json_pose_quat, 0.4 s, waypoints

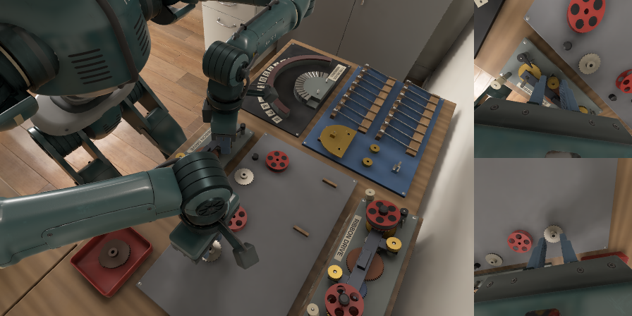R 473 -164 41, -1 0 -100, 0 -100 0, 28. L 364 40 38, 0 1 -100, 51 -86 -1, 27. Base. Camera 604 -290 550, -31 49 -81, 82 57 2
{"right": {"position": [0.473, -0.164, 0.041], "rotation": [0.001, -1.000, 0.001, 0.004], "gripper": 0.028}, "left": {"position": [0.364, 0.040, 0.038], "rotation": [0.003, -0.965, -0.262, 0.002], "gripper": 0.027}, "base": [0.000, 0.000, 0.000]}

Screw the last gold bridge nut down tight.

{"right": {"position": [0.473, -0.164, 0.042]}, "left": {"position": [0.363, 0.040, 0.038], "rotation": [0.004, -0.827, -0.563, 0.000], "gripper": 0.014}}
